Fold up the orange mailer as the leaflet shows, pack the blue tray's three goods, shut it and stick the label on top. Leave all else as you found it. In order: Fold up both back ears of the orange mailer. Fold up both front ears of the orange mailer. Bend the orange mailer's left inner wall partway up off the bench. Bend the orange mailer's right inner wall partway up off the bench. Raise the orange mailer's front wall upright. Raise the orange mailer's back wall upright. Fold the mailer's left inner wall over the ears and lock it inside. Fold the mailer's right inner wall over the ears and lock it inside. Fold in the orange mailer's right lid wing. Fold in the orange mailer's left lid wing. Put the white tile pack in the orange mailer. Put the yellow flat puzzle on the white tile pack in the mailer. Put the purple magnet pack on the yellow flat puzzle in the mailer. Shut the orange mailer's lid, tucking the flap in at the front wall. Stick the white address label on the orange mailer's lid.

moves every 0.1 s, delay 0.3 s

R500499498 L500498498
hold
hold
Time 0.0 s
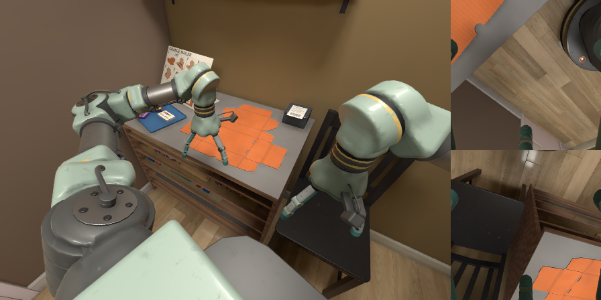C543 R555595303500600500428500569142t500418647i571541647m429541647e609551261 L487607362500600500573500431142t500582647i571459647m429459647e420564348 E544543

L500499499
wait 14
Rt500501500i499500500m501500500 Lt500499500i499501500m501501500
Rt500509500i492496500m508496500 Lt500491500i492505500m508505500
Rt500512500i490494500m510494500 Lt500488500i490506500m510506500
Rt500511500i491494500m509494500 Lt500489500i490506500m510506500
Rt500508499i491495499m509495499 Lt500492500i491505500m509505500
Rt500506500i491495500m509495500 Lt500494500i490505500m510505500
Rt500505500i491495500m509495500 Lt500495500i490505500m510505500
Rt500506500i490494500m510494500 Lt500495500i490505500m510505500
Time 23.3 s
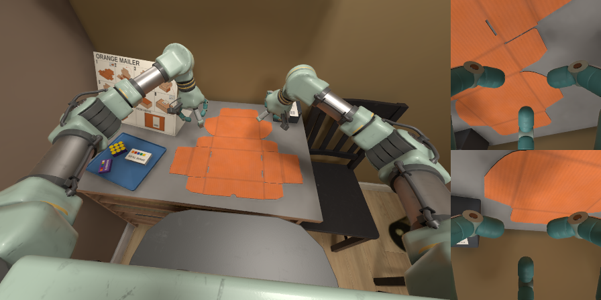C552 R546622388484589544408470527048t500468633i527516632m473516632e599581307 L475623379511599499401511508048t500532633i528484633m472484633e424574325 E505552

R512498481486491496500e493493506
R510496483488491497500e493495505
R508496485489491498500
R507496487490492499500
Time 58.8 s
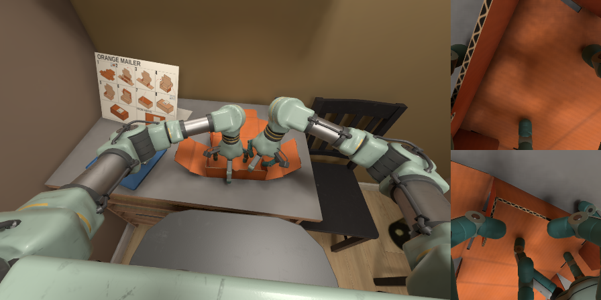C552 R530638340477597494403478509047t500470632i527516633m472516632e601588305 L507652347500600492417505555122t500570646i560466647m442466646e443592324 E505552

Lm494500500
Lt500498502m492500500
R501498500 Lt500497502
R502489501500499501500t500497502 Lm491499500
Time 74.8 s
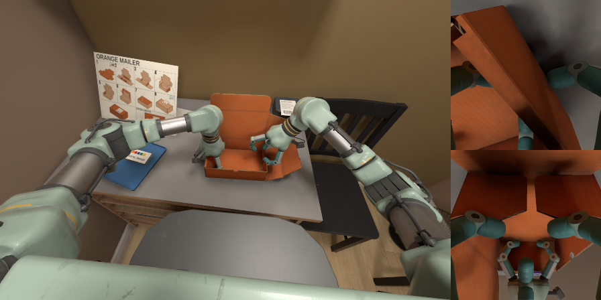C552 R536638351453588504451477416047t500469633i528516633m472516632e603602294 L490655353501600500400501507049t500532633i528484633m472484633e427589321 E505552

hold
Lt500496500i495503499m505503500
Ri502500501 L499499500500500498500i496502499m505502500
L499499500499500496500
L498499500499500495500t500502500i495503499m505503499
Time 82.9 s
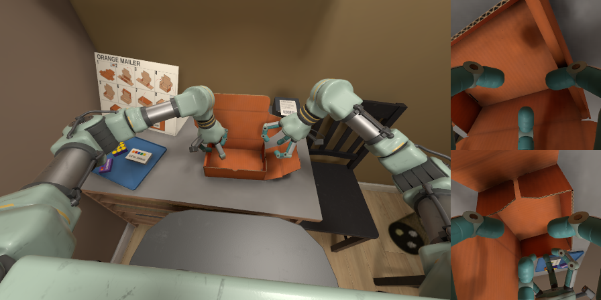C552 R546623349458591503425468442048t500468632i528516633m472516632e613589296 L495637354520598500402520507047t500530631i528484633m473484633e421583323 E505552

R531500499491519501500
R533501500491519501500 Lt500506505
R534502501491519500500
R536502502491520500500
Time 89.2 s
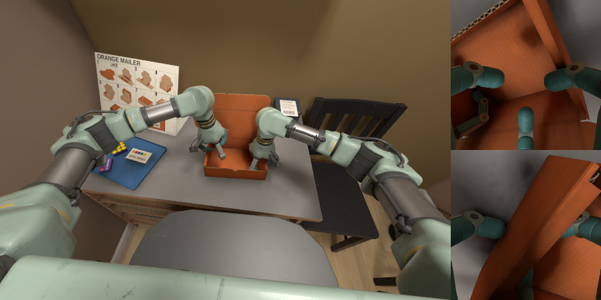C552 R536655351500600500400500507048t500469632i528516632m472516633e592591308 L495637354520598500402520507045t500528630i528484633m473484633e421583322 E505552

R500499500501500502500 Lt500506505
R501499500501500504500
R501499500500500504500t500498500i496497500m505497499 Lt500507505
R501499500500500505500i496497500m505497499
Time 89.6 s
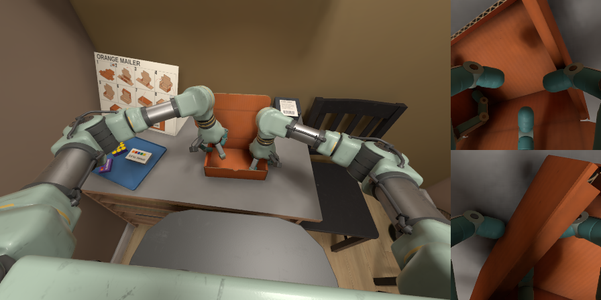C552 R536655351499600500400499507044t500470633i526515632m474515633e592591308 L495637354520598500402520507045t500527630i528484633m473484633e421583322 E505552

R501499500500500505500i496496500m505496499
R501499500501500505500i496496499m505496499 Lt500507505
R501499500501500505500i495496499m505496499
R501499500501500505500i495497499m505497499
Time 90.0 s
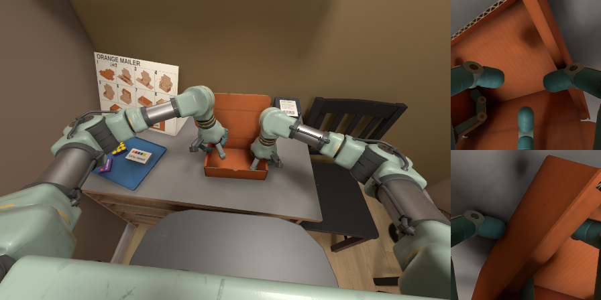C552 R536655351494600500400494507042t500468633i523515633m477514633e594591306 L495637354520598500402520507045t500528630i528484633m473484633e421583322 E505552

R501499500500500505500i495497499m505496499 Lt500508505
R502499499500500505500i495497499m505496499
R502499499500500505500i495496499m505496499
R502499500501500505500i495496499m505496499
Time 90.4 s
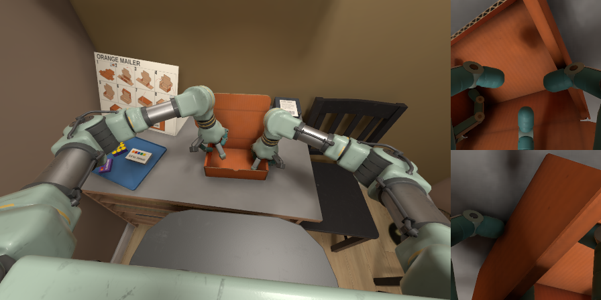C552 R536655351488599501401488507036t500468633i520512633m480512634e596593305 L496637354520598500402520507045t500528630i528484633m473484633e421583322 E505552

R502499500501500504500i494496499m506496499
R502499500500500504500i494496498m506496498 Lt500508505
R502499500500500503500i494495498m502498498
R502499500500500503500i494495498e502506495
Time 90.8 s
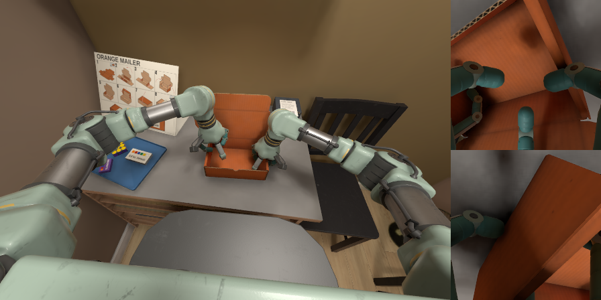C552 R536655351482598502402482507032t500468633i517511634m483511635e599594302 L496637354521598500402521507045t500528630i528484633m473484633e421583322 E505552

R502499500500500503500t500500501i494495498
R503499500500500503500i494495498
R503499500500500503500i494494498 Lt500508505
Ri494494498
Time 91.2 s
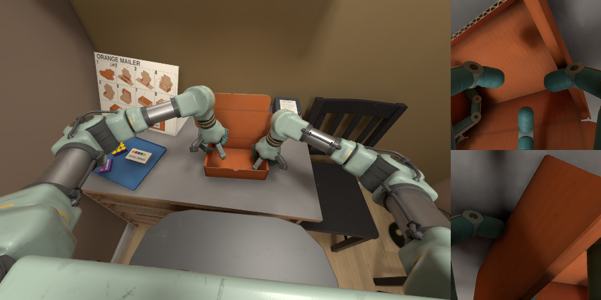C552 R536654350479598502403479507030t500468633i514510635m484510634e600595301 L496637354521598500402521507045t500528630i528484633m473484633e421583322 E505552

R503500501500501499500i494494497
R502500501500501496500i493493497
R502501501500500492500i493493497
R503502500500500489500i496495496
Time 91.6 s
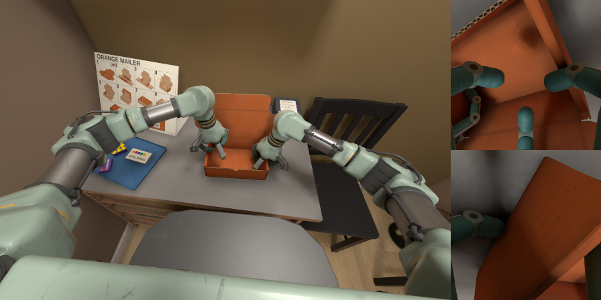C552 R536654350476597501403476507029t500468633i512510636m483511634e600596300 L496637354521598500402521507045t500528630i528484633m473484633e421583322 E505552

R503503500499500488500t500510496i487489487m513491491
R504503501499500490500t500518491i478484476m522486481
R504503501499500493500t500523487i474481469m526483474
Ri478483473m519485479
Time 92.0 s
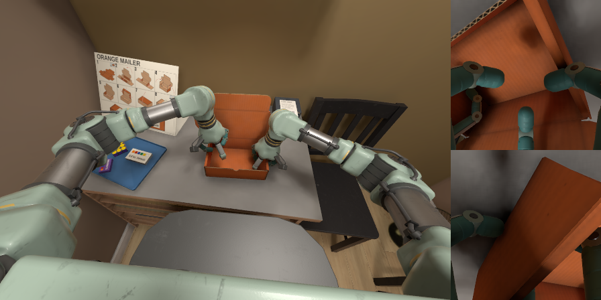C552 R536655350484599501402484507028t500468634i510509635m484511633e598595302 L496637354521598500402521507045t500528630i528484633m473484633e421584322 E505552

Rt500520489i475486476m521487481
Rt500516492i476490480
Rt500516491i475490479m522490482
Rt500517491i475489477m523490481
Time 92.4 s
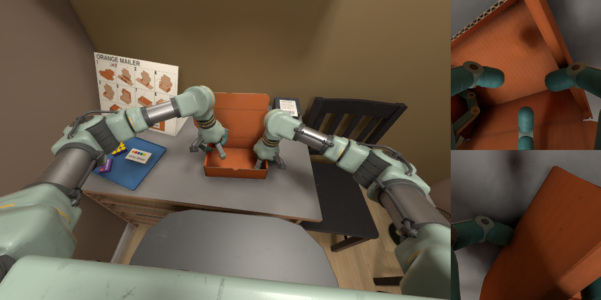C552 R538656350491600501401491507006t500479629i504498627m493501627e595594304 L495637354520598500402520507046t500530630i528484633m473484633e421583322 E505552

R497498500500500500500t500509495i487494490m512495491 Lt500506505
R497498500500500499500t500500499i500500499m500500499
R497498500500500498500t500499498i501501498m498501498 Lt500506505
Rt500498498i502502498m497502498 Lt500506505
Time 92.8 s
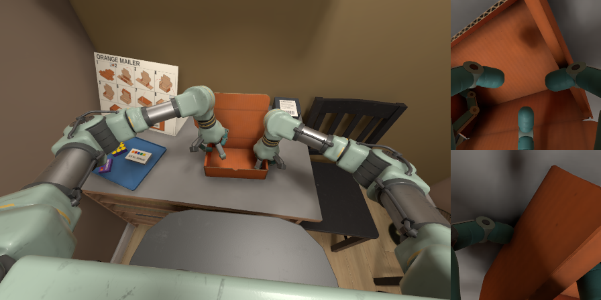C552 R538656350491600501401491507005t500479631i503498630m494500630e596594304 L496637354520598500402520507046t500529630i528484633m473484633e421583322 E505552

R498499500500500498500t500497499i503502499m497502499
R498498500500500498500t500493501i512508501m490508502
R499497500500500498500t500488506i522515502m483512503 Lt500506505
R499496500t500486508i519514502m484512503 Lt500506505
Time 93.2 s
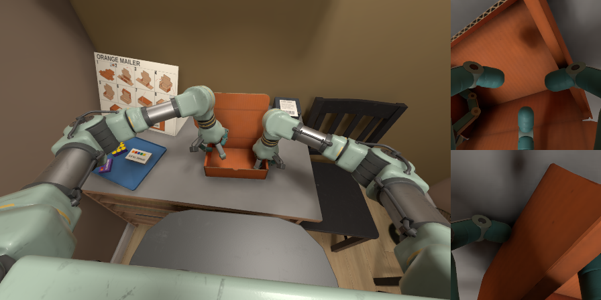C552 R538656350493600501400493507011t500474631i506500629m490501628e595593305 L496637354520598500402520507046t500529630i528484633m473484633e421583322 E505552

R499496500500500498500t500495503i513510502
R499495500t500502498m495505501
Rt500505496
Rt500505497i501501501
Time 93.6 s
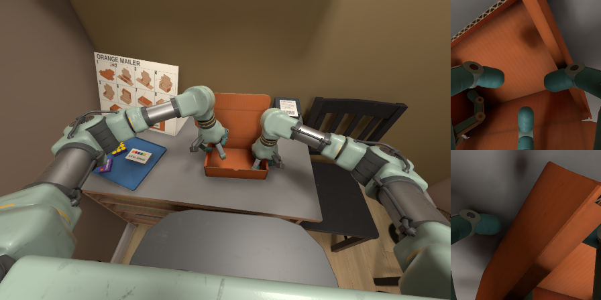C552 R537655350495600501400495507045t500463637i524512631m476512632e594592305 L496637354520598500402520507045t500528630i528484633m473484633e421583322 E505552

hold
hold
hold
Ri500501500
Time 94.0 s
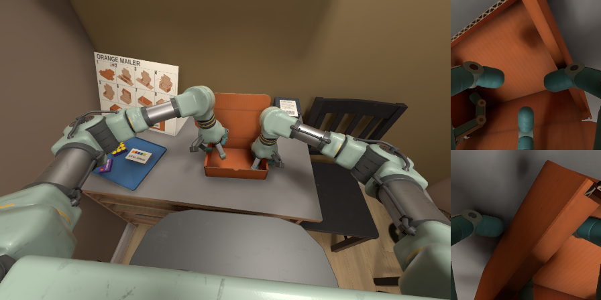C552 R537654351496600501400496507047t500468633i527515633m473516632e594591306 L496637354520598500402520507045t500528630i528484633m473484633e421583322 E505552

R500499499
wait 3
R501483501500500502500
R502467502500499503500
R503456503500499505500
R502458502500499505500
R501466501500500506500 Lt500507505
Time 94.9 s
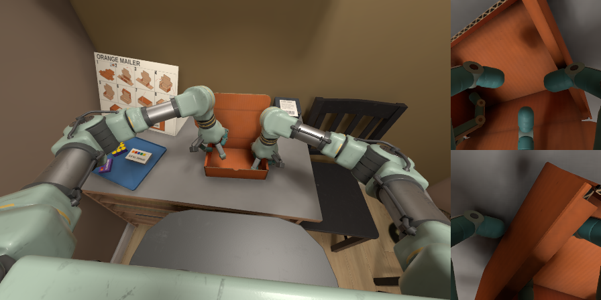C552 R537653350496600501400496507047t500468633i527516633m473516632e595591306 L496637354520598500402520507045t500528630i528484633m473484633e421583322 E505552

R499473500500500506500
R492482500500500507500
R484489501500500508500
R479494501500500508500
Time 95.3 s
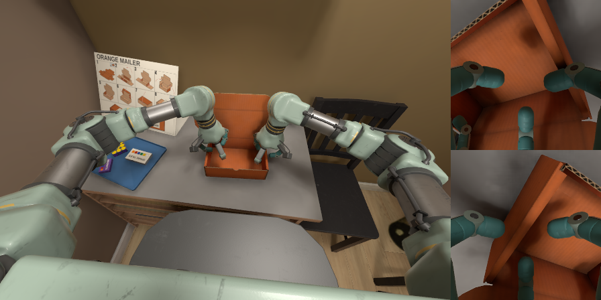C552 R538640351490599501401490506047t500468633i527516633m473516632e599583307 L496637354520598500402520507045t500528630i528484633m473484633e421583322 E505552

R480498501500499507500
R486503501
R493508500
R497512500500500501500
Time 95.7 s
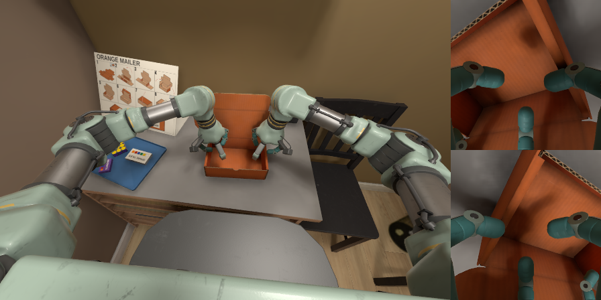C552 R534635351481598501402481507047t500468633i527516633m473516632e600582307 L495637354520598500402520507045t500528630i528484633m473484633e421583322 E505552

R499514500
R499515500t500499501
R499515500t500497502
Rt500496504 L499509497
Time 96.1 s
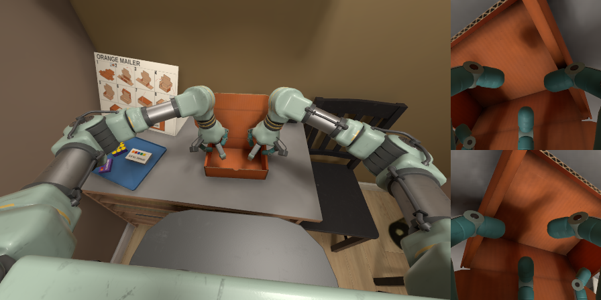C552 R531636352478597501403478506047t500469632i527516633m473516632e598585307 L496637354520598500402520507045t500528630i528484633m473484633e421583322 E505552

Rt500495505 L499505497
R498507500t500495506 L500499498498499497500
R499501499t500494507 L500493498
R499490499t500493507e502500499 L499486498
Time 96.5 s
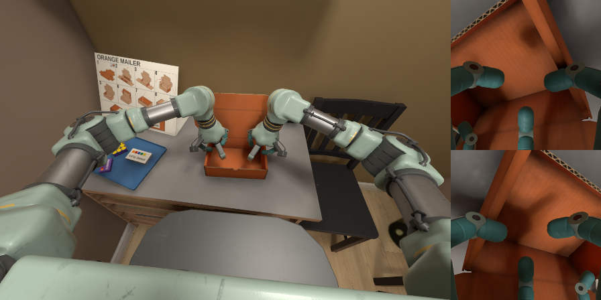C552 R531638353479598502402479506045t500471629i527516633m473516632e597585308 L496637355521598500402521508046t500529630i528484633m473484633e421584323 E505552

R499481499t500494506 L499481499
R500481499t500495504 L500483499t500499500
Rt500500499 Lt500498499
Rt500503497 Lt500497498
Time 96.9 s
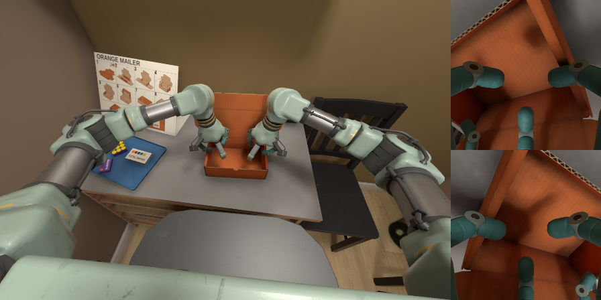C552 R531637351479598501402479507047t500469632i527516633m473516632e598584307 L496636354522598499403522507049t500534634i528484633m473484633e421582322 E505552

hold
hold
Rt500501499
hold
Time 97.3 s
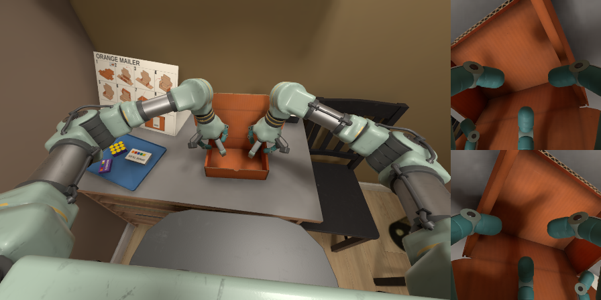C552 R531632351478597501403478506049t500466635i527516633m473516632e599582307 L496632353523597499403523507048t500533633i528484633m473484633e420580322 E505552

hold
hold
hold
R510496498501500503500t500497506i508504510m492505511 L499497497500496502500t500503505i507495510m492495510
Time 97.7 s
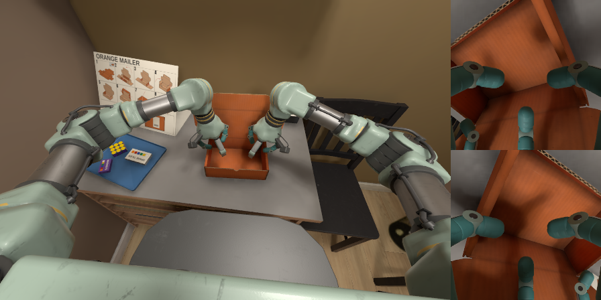C552 R531632351477597501403477506048t500468632i527516633m473516632e599582307 L496632353523597498403523506048t500532633i528484633m473484633e420580322 E505552

R521493497501500505500t500487513i514508513m486508514 L500495495499493503500t500513513i514492514m486492514
R530491495501500507500t500479513i521512512m479512512 L501493494499491504500t500522513i521488512m479488512
R532491494501500508500t500479508i516509506m484509506 L504492493498490504500t500521509m484491506
R532491495501500508500 L505493493499490505500
R532492495500500508500t500494500 L506495494498489505500t500506500
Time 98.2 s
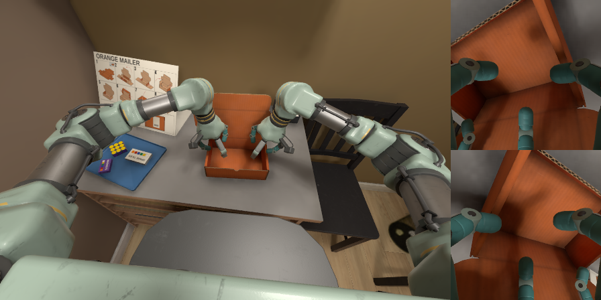C552 R535631350474597502404474506068t500460642i537522643m463522643e602583305 L496631352521598499402521502068t500539641i537478644m463479643e420579322 E505552

R531491495500500508500t500497500 L507496495499489505500t500503499
R532491495500500508500 L508498495498488504500
R532491495501500508500t500499500 L511498495499487504500
R532491495501500508500 L513500494499486505500
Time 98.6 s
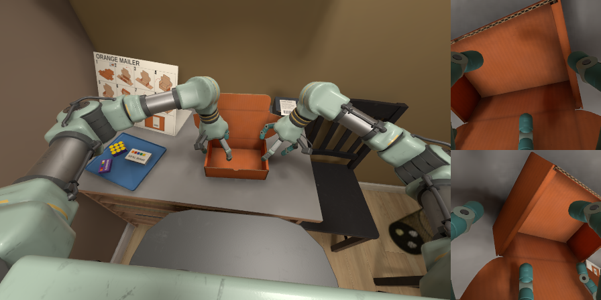C552 R545628349465594502406465506098t500443647i550529647m451529647e612583298 L497629350516599499402516490098t500556647i550472647m450471647e422575324 E505552

R531491495501500508500 L516500494499485505500
R531491495500500508500 L519501493499485505500
R531491495501500508500 L522502493499485505500
R530492495501500508500 L522503493499486505500
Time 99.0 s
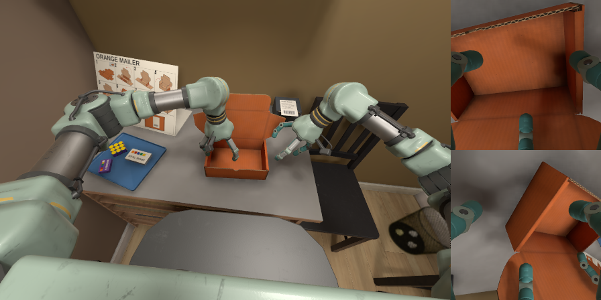C552 R556626348457590503410456505099t500442647i550529647m450529647e620583290 L501629349511599500404510474099t500558646i550471647m450471647e427572326 E505552

R521494496 L516502494499490503500e522500503
R510496498500500503500 L508500496500494502500e513503501
L501499498e505503500
hold
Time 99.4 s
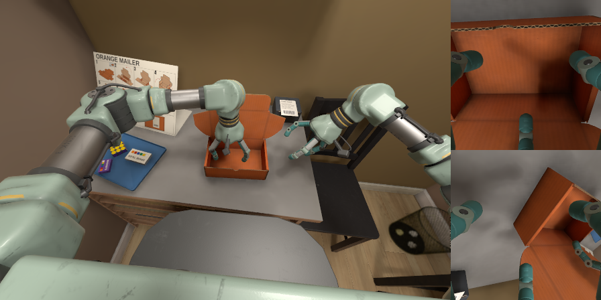C552 R567623347448585504415447505099t500442647i550529647m450529647e627582281 L508631347504600500410504457099t500558646i550471647m450471647e438569329 E505552

hold
hold
hold
hold
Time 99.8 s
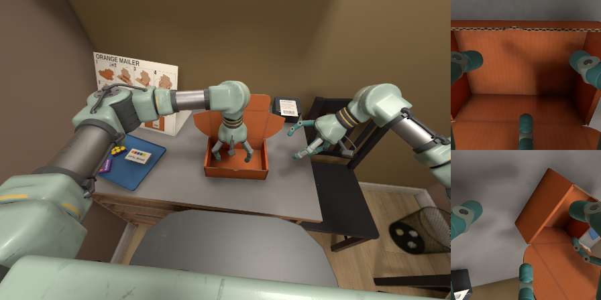C552 R567623347447585503416447505099t500442647i550529647m450529647e628582281 L509631347504600500411503455099t500558646i550471647m450471647e439569329 E505552

R499498498
hold
hold
hold
R501499514 L499517500
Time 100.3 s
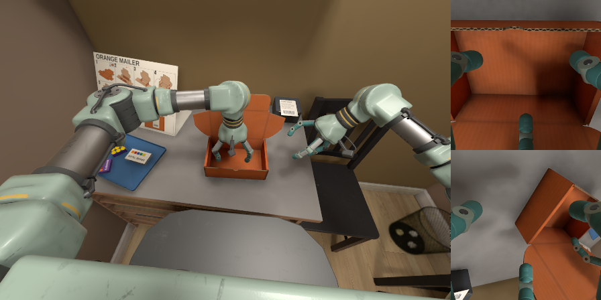C552 R567623347447585503416447505099t500442647i550529647m450529647e628582281 L509631347503600500411503455099t500558646i550471647m450471647e439569329 E505552

R503500528 L500534501500500501500
R501501535 L500546501500500502500
R497502531 L500545502500500503500
R489503520 L499538501
R482504511 L499532499
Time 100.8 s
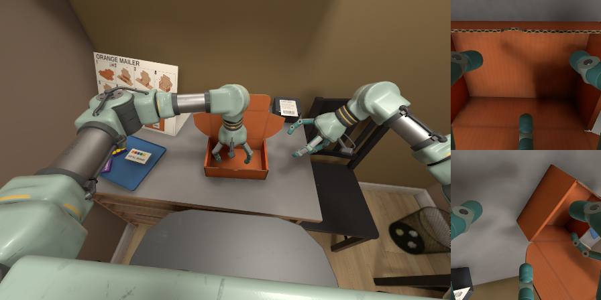C552 R568623351447585503416447505099t500442647i550529647m450529647e626582284 L509635347503600500411503455099t500558646i550471647m450471647e439572329 E505552

R476505504 L499525498
R475505500 L499520498
R481504491 L499513499
R488502483 L498513498
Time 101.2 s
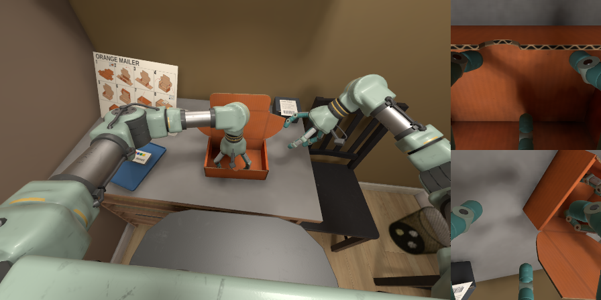C552 R565625359447585503416447505099t500442647i550529647m450529647e619583291 L509651348500600500411500455099t500558646i550471647m450471647e442583326 E505552

R493502476 Li500499501m499498501
R493503473 Li500498501
R489503473 Lt500500501m499497501
R483503475501500500500m502501500e506509488 Lm499496501
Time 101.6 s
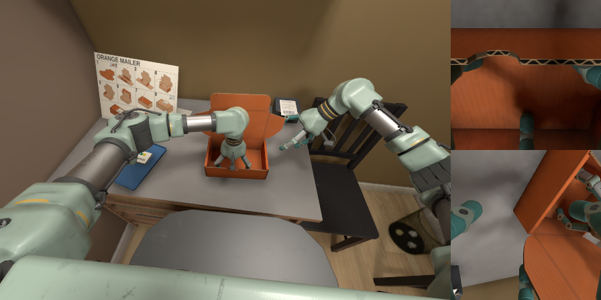C552 R559626357447585504415447505100t500442647i550529647m449529647e620585291 L510652349501600501411501455099t500558646i550472646m450473646e443584327 E505552

R476503479504500500500m504501500e502512491 Li501497501
R471502485507501499500m505502500e498514494 Lt500499501i501496501m499495501
R468502492510502499500m505503500
R467502498512503499500m505504500 Lm499494501
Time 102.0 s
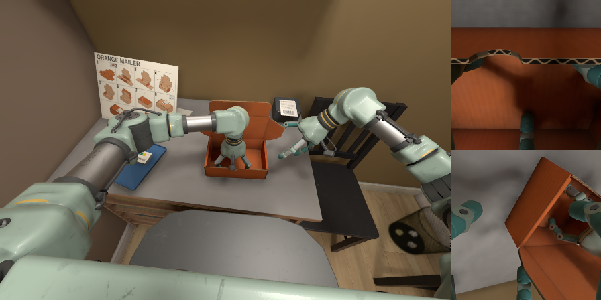C552 R556627348447585505415447505101t500442647i550529647m447527647e622587286 L510652349501600501411501455099t500559646i550473646m450473646e443584327 E505552

R467502504513503500500m504505500
R469502509513503500500m504506500 L498513498i501495502m498494501
R472501515512502500500
R476501521510502500500m501505500
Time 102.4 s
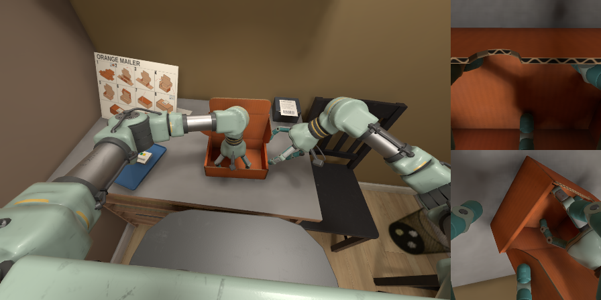C552 R546628346449584516415448502099t500442647i550529647m450526646e621592285 L510652349501600501411501455099t500558647i550472646m450473646e443584327 E505552

R481501525508502500500m499504500 Li501495501m498493500
R487502526506502500500m498503500
R492501519m496502500 Li501494500
Lm497493500
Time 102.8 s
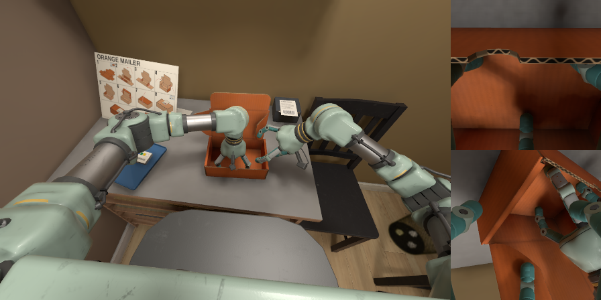C552 R537629352449581529415447498098t500442647i550529647m454530646e616597288 L510652349501600500411501455099t500558647i550472647m450472647e443584327 E505552

Rm495502500
Rm494501500
Rm494501500 Lt500501500
Rm493500500 Lm497493501
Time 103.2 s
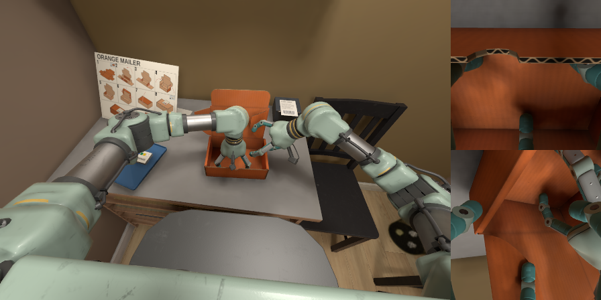C552 R535629357449580532415447497098t500442647i550529647m454531646e613598290 L510652349501600500411501455099t500557647i550472647m450472646e443584327 E505552

Li501494501
Lm497492500
R501499499499500499500m495500500 Lt500503500i503493500m494491500
R504498489497500497500 Lt500504500i504492500
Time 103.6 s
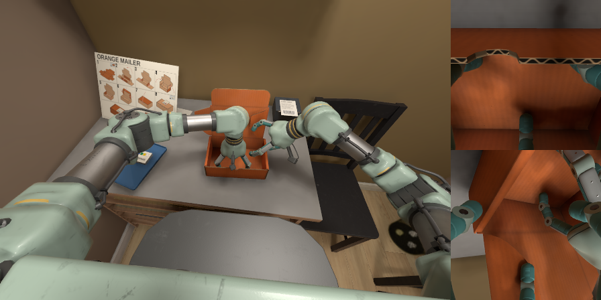C552 R535629357449580533415447497099t500442647i550529647m451530647e613598290 L510652349501600500411501455099t500557647i550472647m450472646e443584327 E505552

R509496478495499495500m495499499 Lt500504500
R518494472493499493500m497499499 L498510498t500504500m496494500
R527494471491499492500 L497504498
R533494472490500490500m499500500 L497488498500501500500t500504501i502496501m498497501
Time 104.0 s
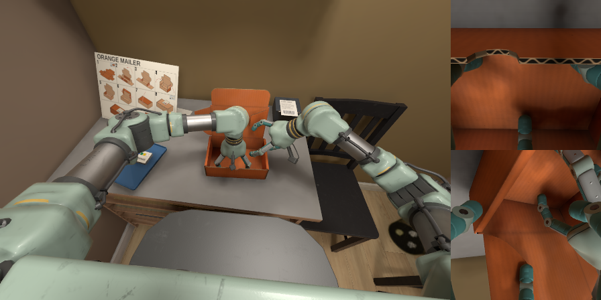C552 R536629355451581531414449497101t500442647i550529647m448530647e614596289 L510652349501600500411501455104t500558646i551470646m448468646e444584327 E505552

R532494472490501490500m501500500 L496469498500502499500m499499501
R518491467491503490500m502500500 L494446499500504497500t500498501i499502501m500503501
R503489462492505492500m503500500 L490435499500506495500t500486500i485513500m515513501e479465507
R492490463493507493500m503500500 L485442498500508493500t500498499i500504499m500504499
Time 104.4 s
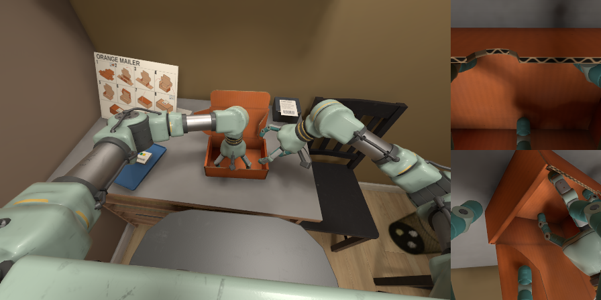C552 R543628346457587524410456500102t500442647i550529647m446529646e620591287 L509652348501600500411501455111t500561647i553465647m445464646e443583327 E505552

R489493471494507494500 L480456499501510491500i501503499m501503499
R488497481494508495500 L475471501502511488500
R488499488494508495500 L470481502502512486500
R486501493495508495500e484498518 L463487503503513485500
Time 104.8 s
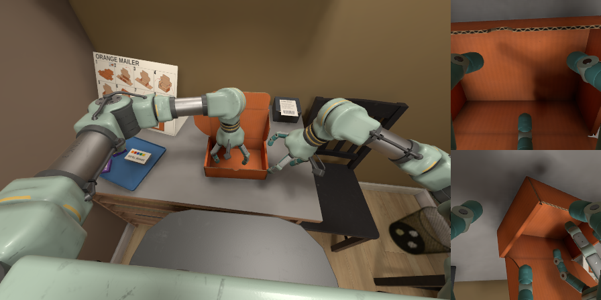C552 R547625334467593517407465509101t500442647i550529647m448529646e623583286 L507634348506600500408505461094t500554647i546472647m452471648e436572328 E505552

R484501495496508495500 L458489504503513485500
R481502497496508496500 L451491505504514485500
R479502499496508496500 L446492505504514484500
R477503501495508496500 L439494506503514484500
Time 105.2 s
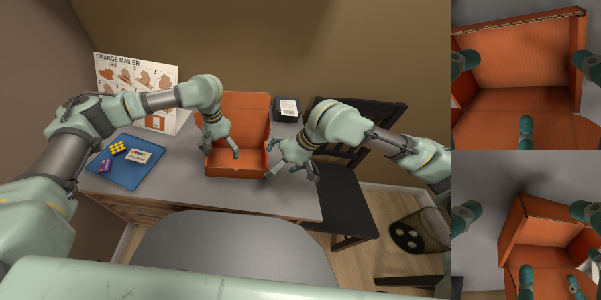C552 R543625329475596514406473521100t500442647i550529647m449529646e619580292 L497626349523597501406522476104t500560646i552470647m448470647e415574322 E505552

R476503503495508495500 L435495507503513484500
R475504505495508495500 L430497508503513485500
R474504509496509495500 L433498508504512486500e462509463
R471505517495510494500 L453498505503509490500
